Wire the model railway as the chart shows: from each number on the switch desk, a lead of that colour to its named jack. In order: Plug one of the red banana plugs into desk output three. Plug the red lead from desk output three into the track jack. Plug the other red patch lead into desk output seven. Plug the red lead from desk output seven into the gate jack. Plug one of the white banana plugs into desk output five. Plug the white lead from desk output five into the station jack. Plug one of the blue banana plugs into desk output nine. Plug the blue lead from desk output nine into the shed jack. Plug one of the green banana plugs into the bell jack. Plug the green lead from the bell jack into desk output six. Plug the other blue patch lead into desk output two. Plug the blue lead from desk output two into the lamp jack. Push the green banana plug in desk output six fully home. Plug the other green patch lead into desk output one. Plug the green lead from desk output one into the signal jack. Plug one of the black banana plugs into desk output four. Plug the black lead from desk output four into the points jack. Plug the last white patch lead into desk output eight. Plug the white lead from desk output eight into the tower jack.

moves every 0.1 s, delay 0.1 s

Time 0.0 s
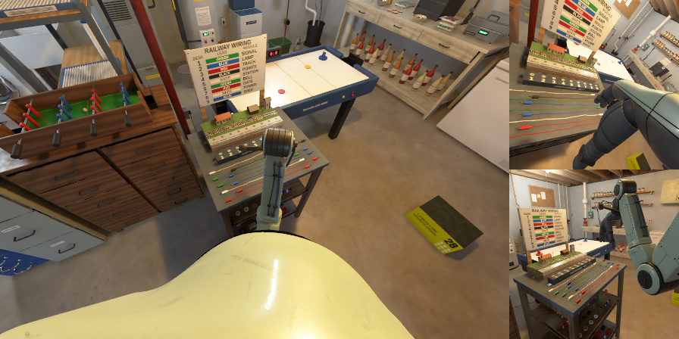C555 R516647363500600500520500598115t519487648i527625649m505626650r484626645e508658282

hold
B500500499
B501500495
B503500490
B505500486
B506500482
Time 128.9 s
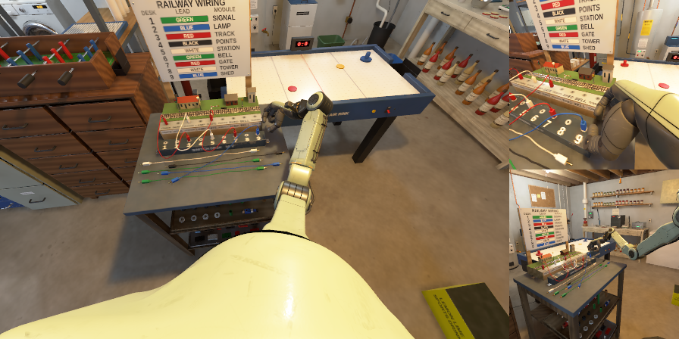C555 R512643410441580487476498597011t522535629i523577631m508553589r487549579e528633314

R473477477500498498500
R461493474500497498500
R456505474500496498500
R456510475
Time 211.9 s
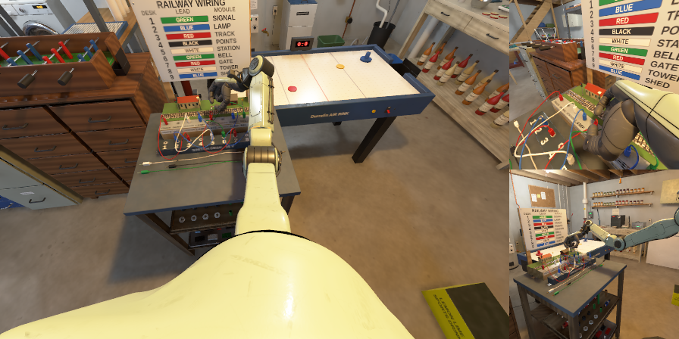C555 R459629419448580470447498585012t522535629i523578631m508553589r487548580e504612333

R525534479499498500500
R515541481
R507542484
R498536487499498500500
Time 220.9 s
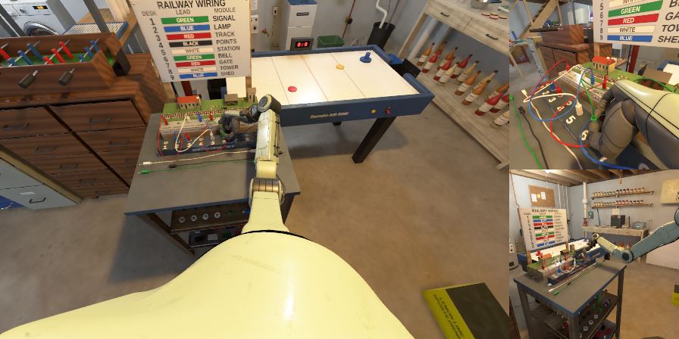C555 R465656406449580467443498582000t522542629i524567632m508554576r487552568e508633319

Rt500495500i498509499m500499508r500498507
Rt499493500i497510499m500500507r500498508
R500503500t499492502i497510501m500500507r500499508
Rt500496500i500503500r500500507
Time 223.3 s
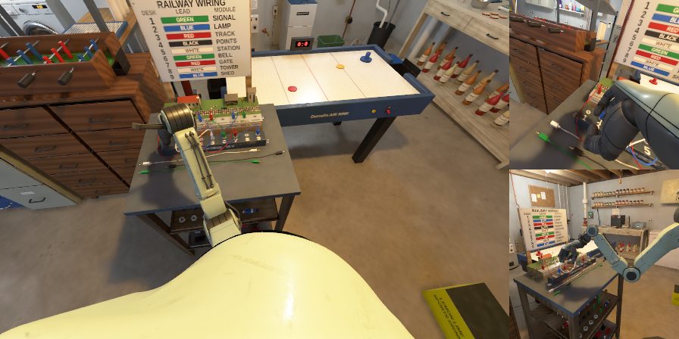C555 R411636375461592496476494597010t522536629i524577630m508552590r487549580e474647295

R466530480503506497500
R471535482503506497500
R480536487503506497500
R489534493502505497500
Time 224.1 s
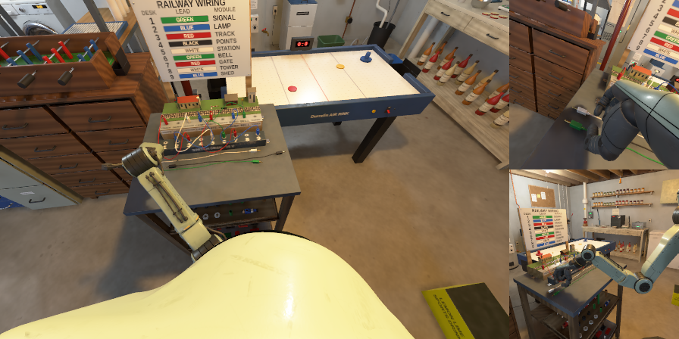C555 R393658365469595507490490599010t522536629i524577630m508552590r487549580e468654278

R499501500t500501500i500499500
R491506499t500502499i500498499m500500499r500500499
R483511498500499500500t500501500i500499500m499500500r500499500
R483515498500498500500t500501500i500499500r500500499
R489517499t500503499i500497499m500500497r500500497
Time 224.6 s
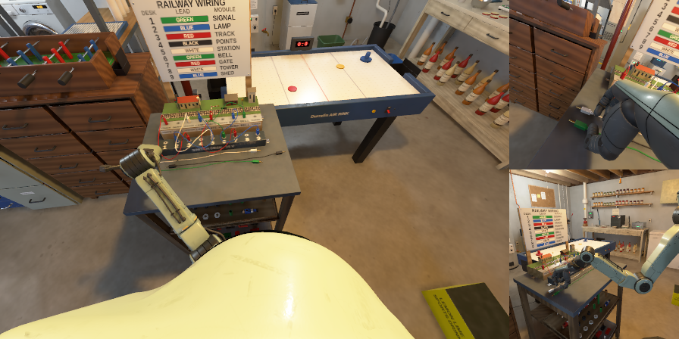C555 R389661364469595506489490599008t522537628i524576630m508552589r487548579e467654278

R496514500501499501500t500499500i500500501m500500501r500500501
R499510499t500499501i500501501m500500501r500500501
R501505494t500498501r500500502
R501501489500500500500
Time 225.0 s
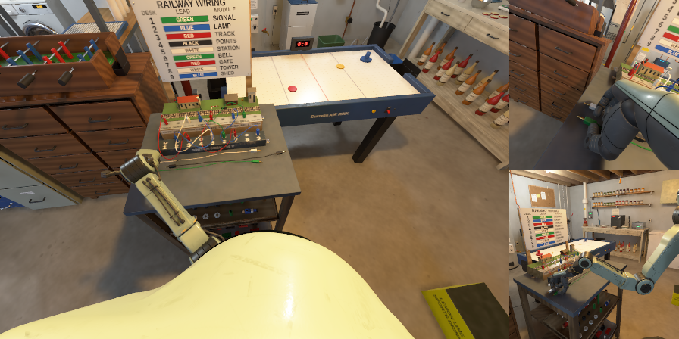C555 R386667364468595506487490599007t522538628i524575630m508552589r487548579e468654276

R502499487
R502500488
R501500492
R500501496499500501500
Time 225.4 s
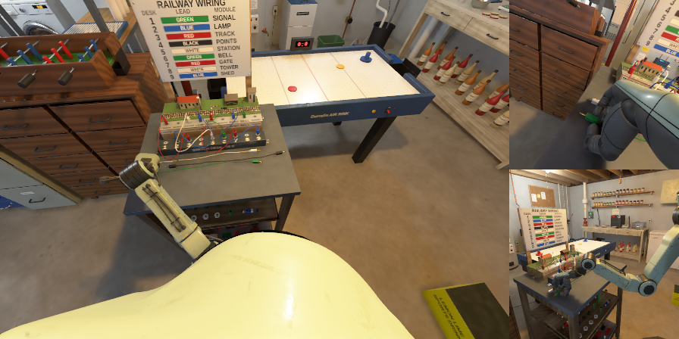C555 R387667359468595506487489599009t522536629i524576631m508552589r487548580e469656273

R500502499496501505500
R501503502493503510500
R501504504492504513500
R500504503493503512500
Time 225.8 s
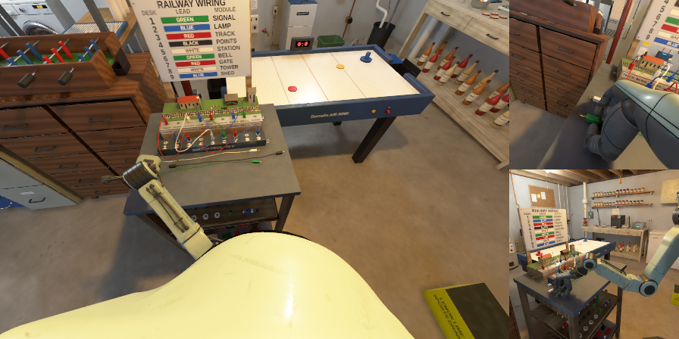C555 R387668358461592502490494599009t522536629i524576631m508552589r487548580e471657273

R500504502495502507500
R500503501
Ri500501500
Rt500502500i500498500
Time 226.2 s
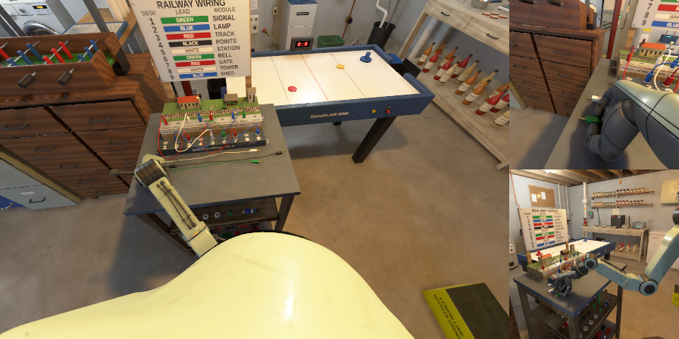C555 R386669359450587496494501600009t523536628i524576631m508552589r487548580e473658273

Rt499505500i500495500
hold
Ri500495500
Ri501495500
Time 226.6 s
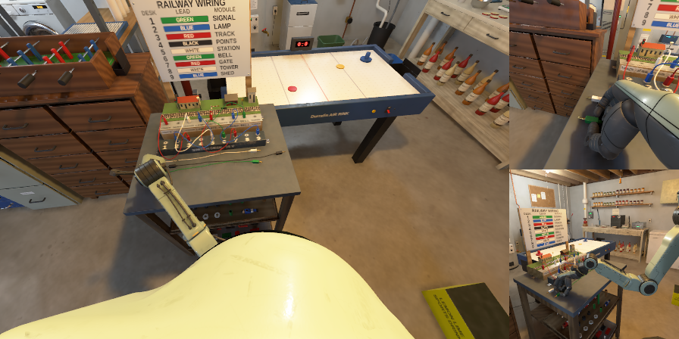C555 R386669359450587497494501600003t523540628i524572630m508552589r487548580e473658273

Ri501495500
Rt500501499i500497498
Rt501509495i502491494m500500497r500500497
Rt502517491i503485490m500500496r500500496
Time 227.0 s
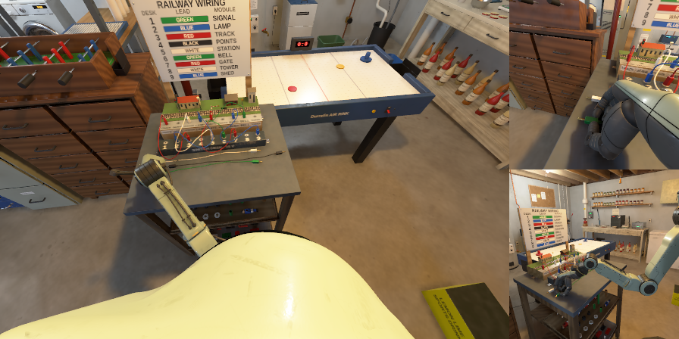C555 R386669359450587497494501600000t523541628i525568631m508552589r487548580e473658273

Rt502520490i504482489m500500496
R500501500501500499500m500500496r500500496
R500498498503499493500i503481489m500500496
R500494495505498486500m500500496r500500497
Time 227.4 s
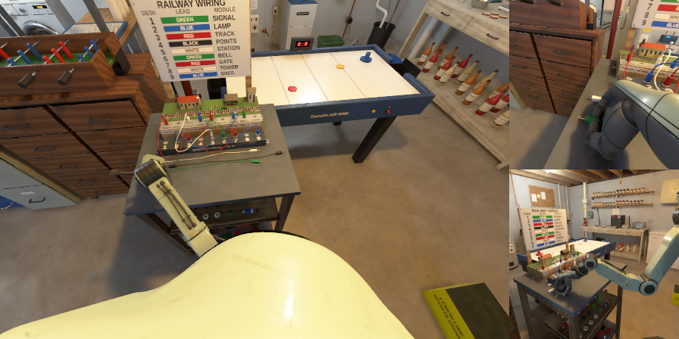C555 R386669359451587497494500600000t523542627i524568630m508552584r487548575e473658273

R500487494506497483500t503517491i504482489m500500496r500501497
R500481496507497482500t503518490m500500496r500501497
R502473499507497482500t503519490i504481488m500500497r500501497
R503466502506497482500m500501497r500501497
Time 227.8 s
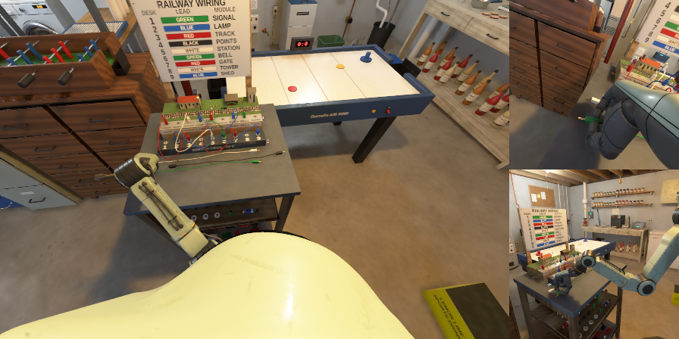C555 R388664357472596504489493599000t522542628i524568631m508552579r487549571e466655275

R504464507506497482500
R505464512506497482500
R506466516506497482500t502518491i503483489m500501499r499502499
R507468519506497482500t502516492i503484490
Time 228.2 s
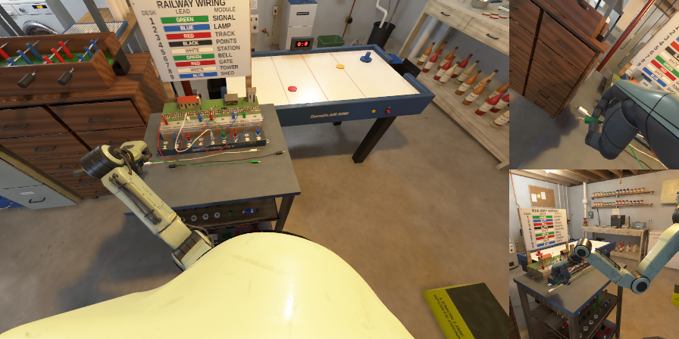C555 R391649360499599513482487598000t522542628i525568631m508553576r487550568e455647281

R509471522507498482500t502516491r500501499
R509474525507498483500t502514493i503485491
R510480528506497483500t502516491i503484489
R511485531506497483500t503518490i504482488
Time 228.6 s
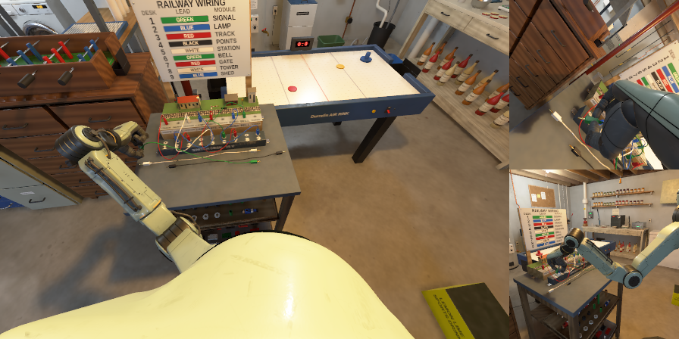C555 R396636371525594522475484595000t522542628i524568631m508554575r486552567e447638287

R512492533507497483500t503519489i504481487
R512499534507497483500
R511509532508497483500
R510518529508497483500
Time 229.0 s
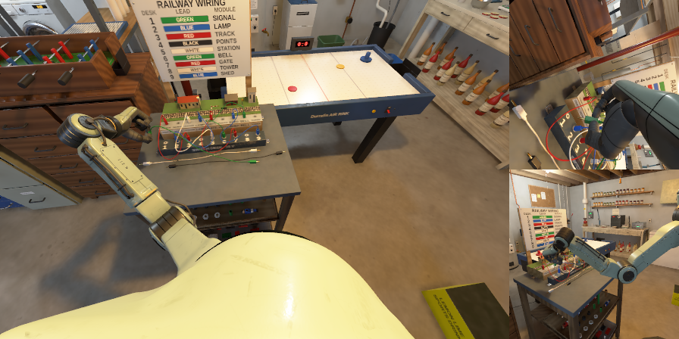C555 R402631386547582532466484593000t523542628i525568631m508554575r486552567e444632292

R507527524507497483500
R504531518507496483500
R501531510507496483500
R497527504507497484500
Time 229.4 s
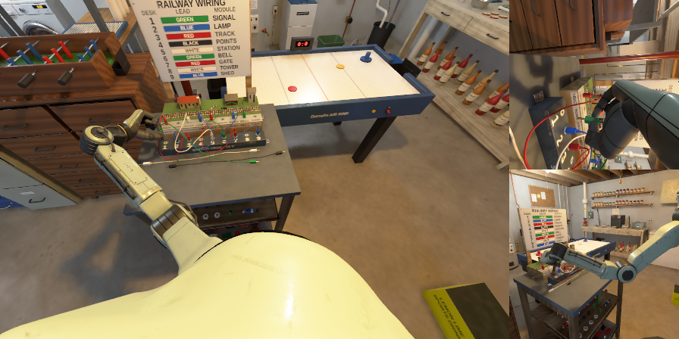C555 R406641397566563541458485589000t523542628i525568631m508554575r486552567e445633293

R492516500505498491500
R488506499t502521489i503479487
R492500499500499500500
Rt502517492i503483490
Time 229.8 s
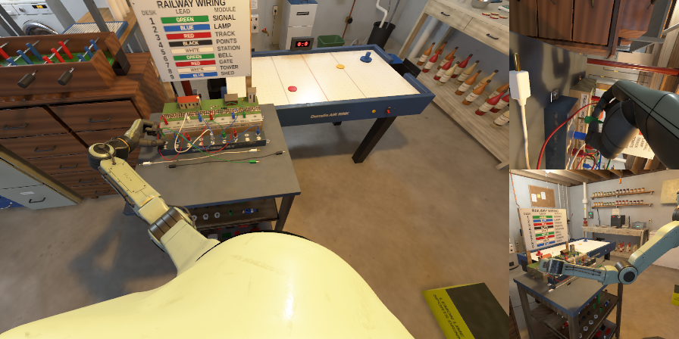C555 R404647398573549547453486587000t523542628i525568631m508554575r486552567e443632291

Rt501513494i502486492m500501499r500501499
Rt501510495i502489494
hold
Rm500499501r500499501
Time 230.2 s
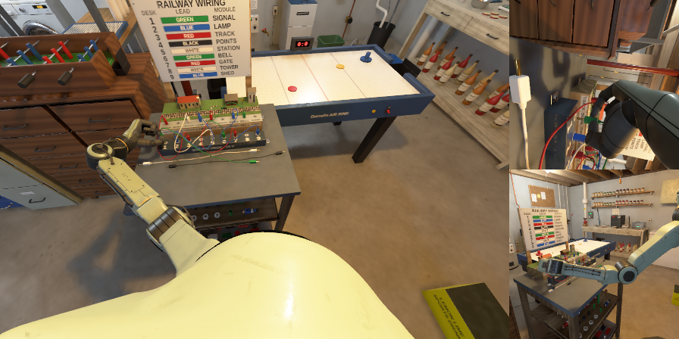C555 R403647398573549547453486587000t523542629i529567632m508555575r486553566e443632291

R500501500
R499503499501500499500
R499504499
R499504499
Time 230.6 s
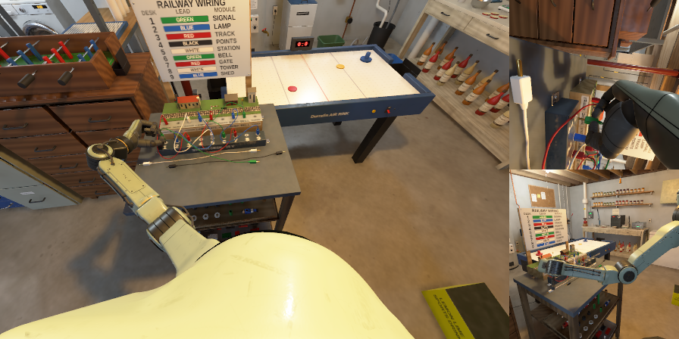C555 R402648398573549548453486587000t522542629i525567631m508554575r486552567e443632291

R500504500
R501505500
hold
R500502500t502512495i502488493
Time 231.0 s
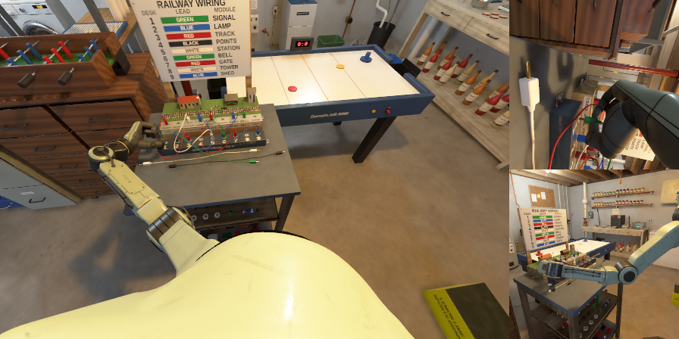C555 R402650398573548548453486587000t522542629i525567631m508554575r486552567e443632291

Rt502514494i503486492
Rt502516492i503484490
Rt502518491i500482489
Rt503520489i497481488
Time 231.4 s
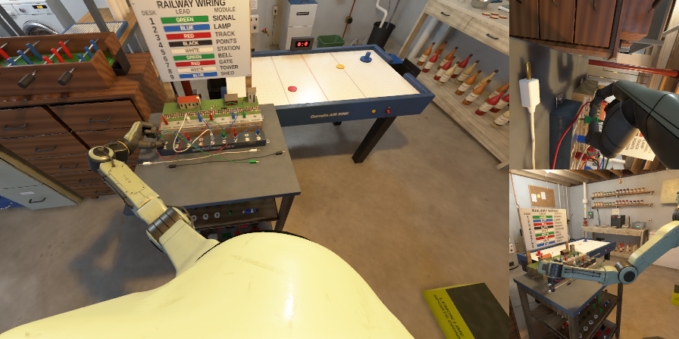C555 R402650398573548548453485587000t522543629i532567631m508554575r486552567e443632291

R501501500t505521488i503478485
R502504500t505520489i505479486
R502507500t505517492i504482489
R502509500t505518490i505480487
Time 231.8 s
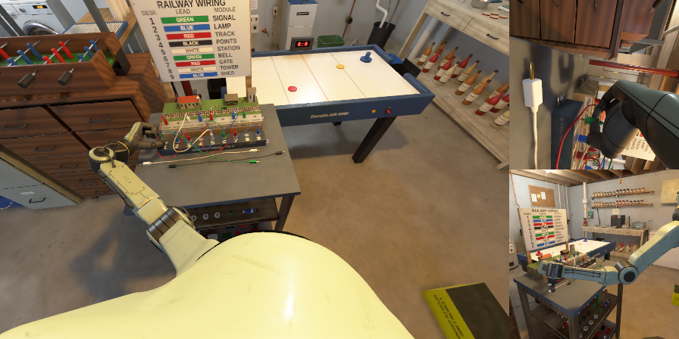C555 R402650398573548548453486587000t520543629i524568632m508554575r486552567e443632291

R502511499t505521489i505478486
R502512499t505522488i505477485
R502514500
R502515501t506521488
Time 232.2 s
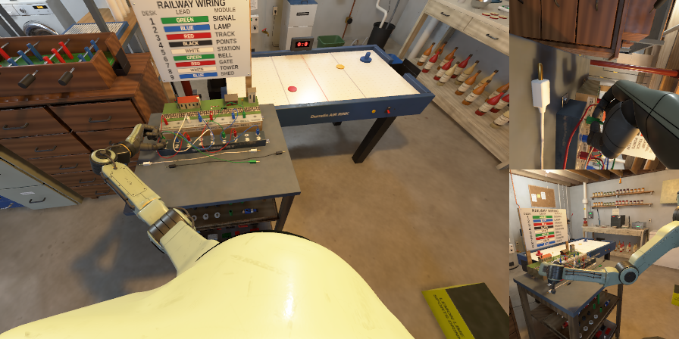C555 R402652398573548548453485587000t519543629i524568632m508554575r486552567e443633291

R503512502
hold
hold
R502506501
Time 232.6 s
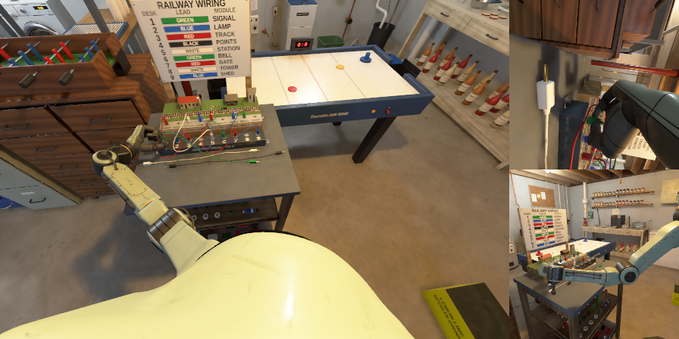C555 R402654399573548548453484587000t519544628i524568632m508554575r486552567e443633291

R500501501
R500499501
R501497501
R501497501
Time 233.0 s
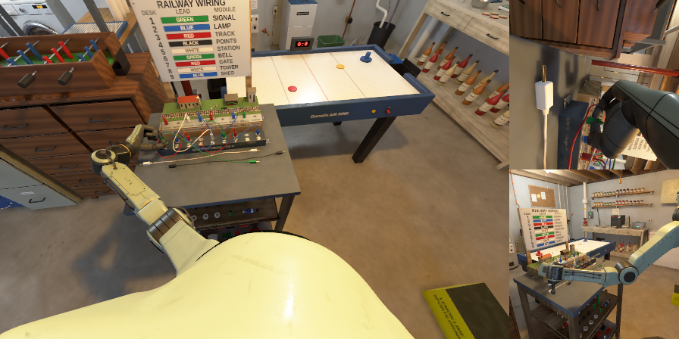C555 R402653398573549548453486587000t519543628i525568633m508554575r486552567e443633290

Rt505519489i504479486
Rt505522488i504477485
hold
R501499501
R501505501i504477484
R501510501
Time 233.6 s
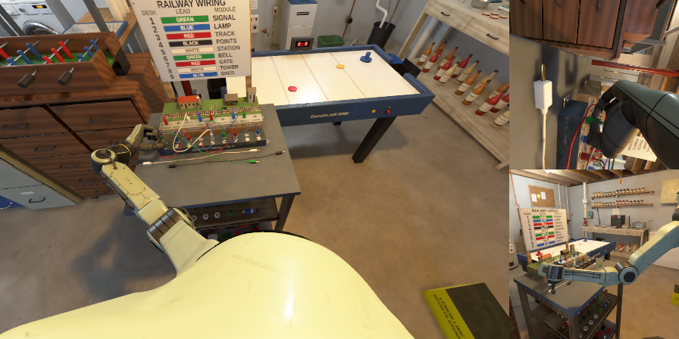C555 R402653398573548548453486587000t520543629i525568633m508554575r486552567e443633290

R501509501
R501506501t506521488i505477485
Rt505515492i503484489m500499503r500499503
R501505501t504502498i501498495m500498508r500497507
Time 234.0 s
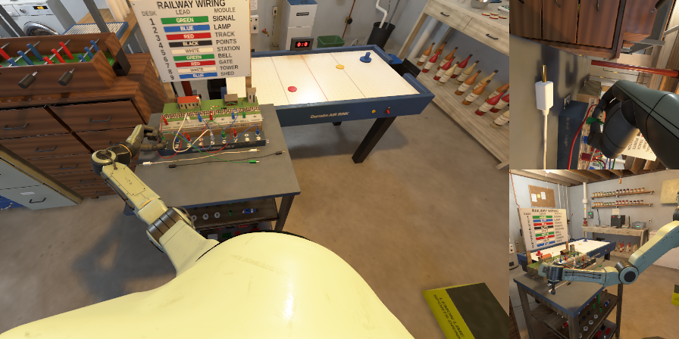C555 R402653398573548548453485587000t519543629i524568633m508554575r486552567e443632291

Rt503493501i499508498m500500510r500499509
Rt503492502i499510499m500501509r500499507
Rt502492501i498509500m500500507r500499506
Rt500497500i499503500
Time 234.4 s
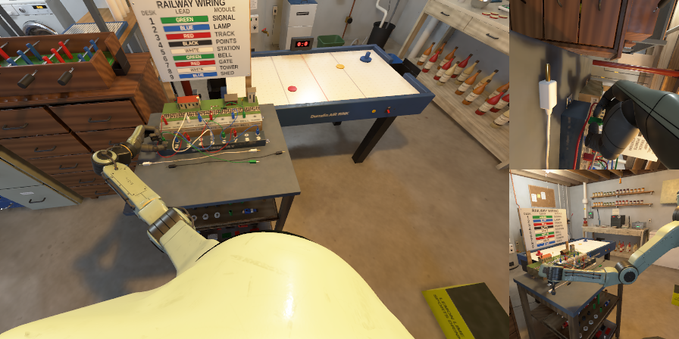C555 R402655398573548548453486587007t522538629i524574630m508553586r486550576e443633290

Rt500500499
R499499499
R493494496499502503500
R486486492498504505500
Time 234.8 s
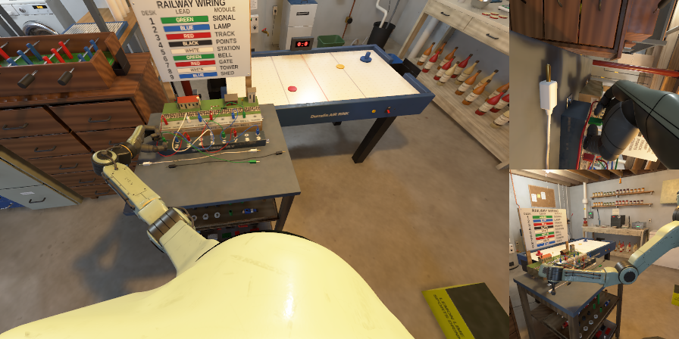C555 R402654398573548548453486587011t522535629i523578630m508552590r487548580e443633290

R484472488498504506500
R487462486498503506500
R499457486498504506500
R513460487498504506500
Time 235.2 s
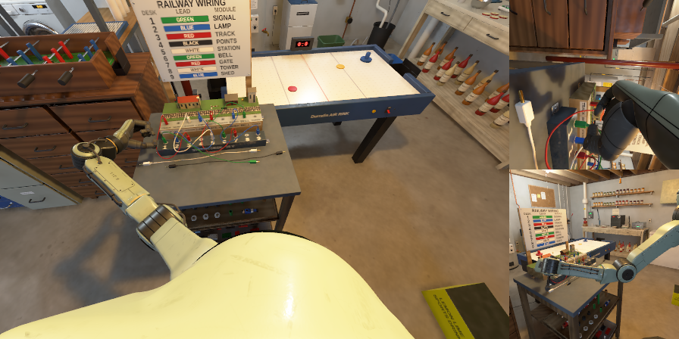C555 R396644393571556543458484590011t523535629i523578630m508552590r487548580e438627291

R530475489497504506500
R544491492497504505500
R550502494498505505500
R550508496498505505500
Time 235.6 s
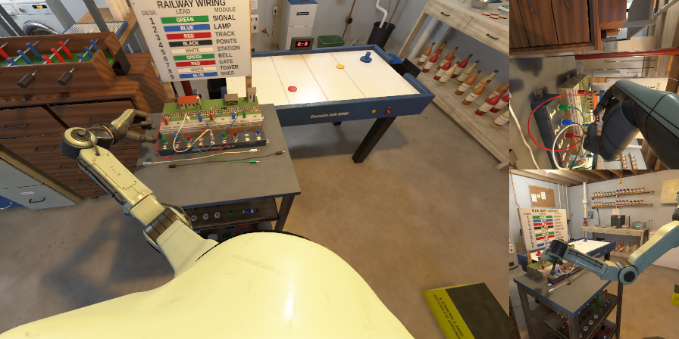C555 R407632388567564537465484592011t523535629i523578630m508552590r487548580e443633290

R550511496498505505500
R550511496498505505500
R550511496498504506500
R550511496498504506500
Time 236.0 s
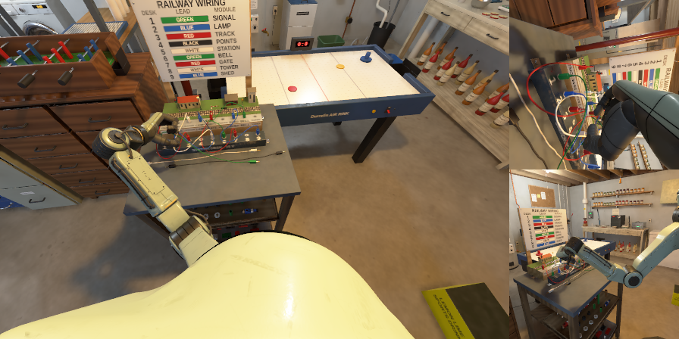C555 R429637385563571531472484595011t523535629i523578630m508552590r487548580e456643288

R549511496497505505500
R548511496497505505500
R548511495498504505500
R549511495498504505500
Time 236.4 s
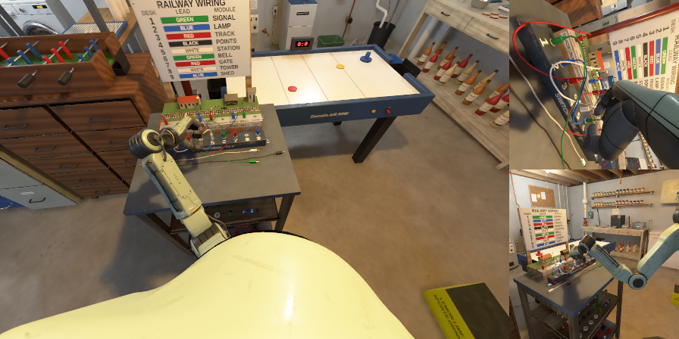C555 R451642383558578525479485597011t523535629i523578630m508552590r487548580e469651286

R549511496498504506500
R548511496498504506500
R548511496498504505500
R549511496498504505500
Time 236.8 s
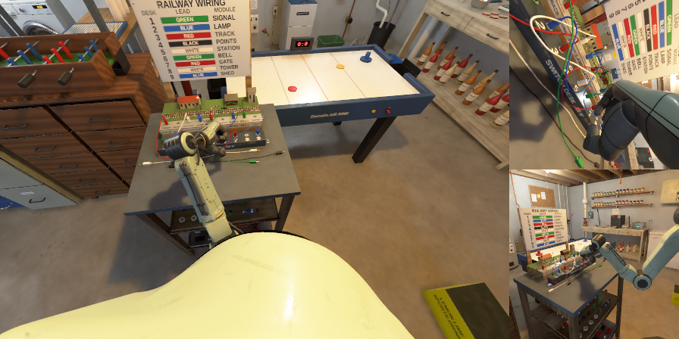C555 R472647381551584519486486598011t523535629i523578630m508552590r487548580e481656282

R548511495498504506500
R546512495498505506500
R539515497498504505500
R529517498498503505500
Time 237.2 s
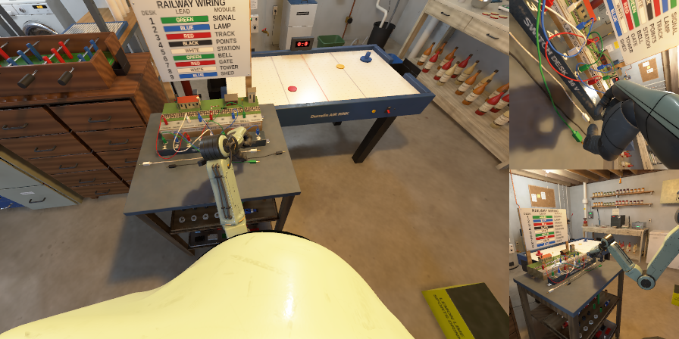C555 R493653378544589514494488599011t523535629i523578630m508552590r487548580e492660278

R515511499499503503500
R504504499
hold
hold
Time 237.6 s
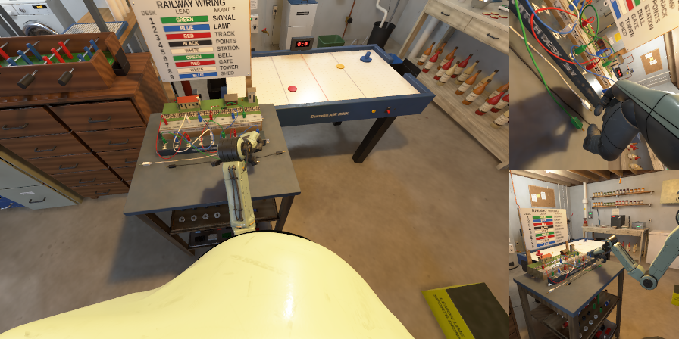C555 R501657377540591510498490599011t523535629i523578630m508552590r487548580e496661276

hold
hold
R506508500
R512517499500501500500t500503499i501497499m500500498r500500499
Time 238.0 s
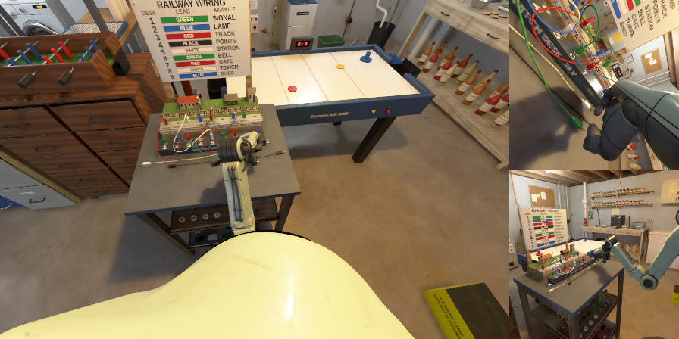C555 R501658377540591511498489599011t523535629i523578630m508552590r487548580e496661276

R510519499500502500500t500501500i500499500m500500499r500500499
R503517500t500503499i500497499m500500498r500500499
R494511500t500505498i500495498m500500496r500500496
R487505500t500499501i500500501m500500501r500500501
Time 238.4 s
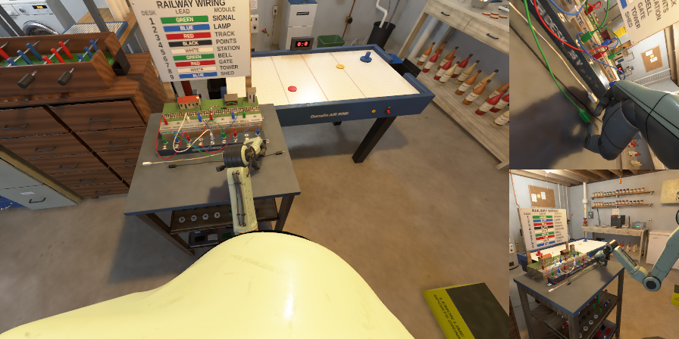C555 R504666377541591509500490599007t523538628i524575630m508552588r487548579e497662271

R486502500
R489501499
R494500493i500501500
R499500487
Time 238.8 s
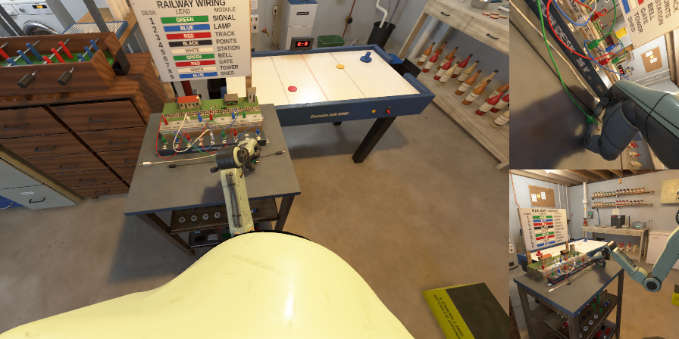C555 R499667377541591510500490599008t523537629i524576631m508552589r487548580e496662271

R500500484
R500500484
R500500489
R500501495499501499500
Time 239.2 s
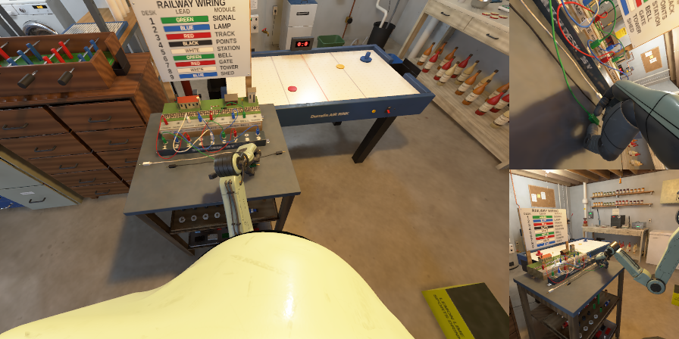C555 R499667370541591510499489599009t523536629i524576631m508552589r487548580e497664265

R500501499498502493500
R499502502497503487500
R498501502496504484500
R498501502496504484500
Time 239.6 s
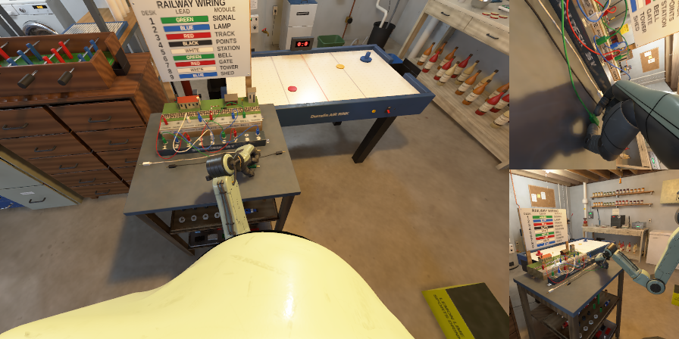C555 R499667370553585505502493600009t523536629i524576631m508552589r487548580e495664266

R498502502496503484500
R498502502496503484500
R499503502496504484500
R499503502496504485500
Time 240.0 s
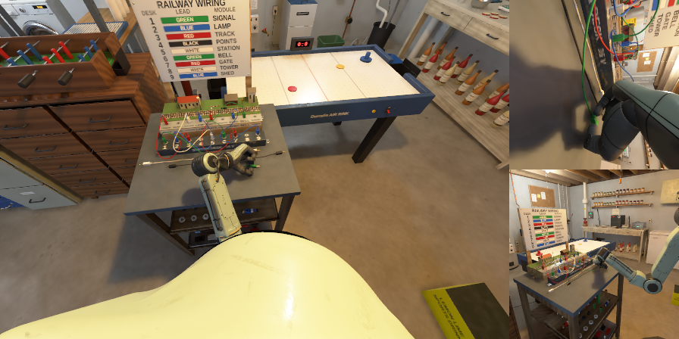C555 R499667370572569497506498600009t522536629i524576631m508552589r487548580e490662270

R499503501497502490500
R500502501
Rt501500500i500501501
Rt501502500i500499501
Rt500505500i500496501
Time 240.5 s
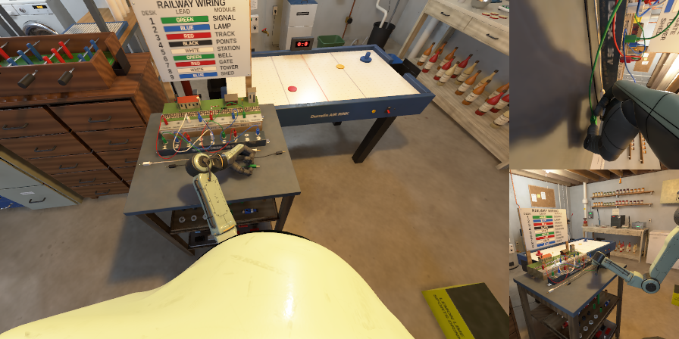C555 R499667370580560493509500600009t522536629i524576630m508552589r487548580e488661272

Ri500495500
Ri501495500
Ri501494500
Rt500502500
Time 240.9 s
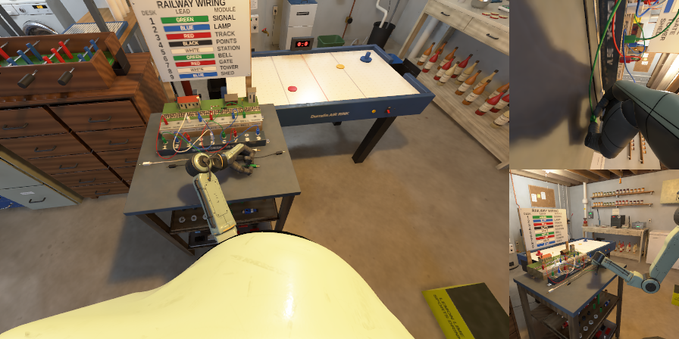C555 R499666370580560493509500600003t522541629i524572631m508552589r487548580e488661272

Rt500503500i500494500
Rt501502498i501496498
R501503499t501510494i502489493m500500497r500500497
Rt503517490i504483489m500500496r500500496
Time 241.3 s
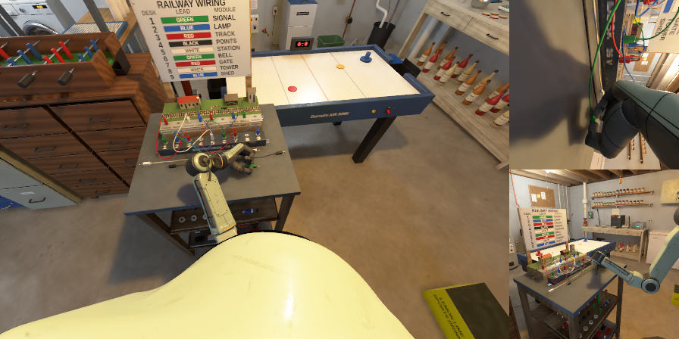C555 R499666370580560493509500600000t522542629i524570632m508552589r487548580e488661272

Rt503518490i504481488m500500496
Rt503519490i504480488m500500496r500500496
Rm500500496
Rm500500496r500500497
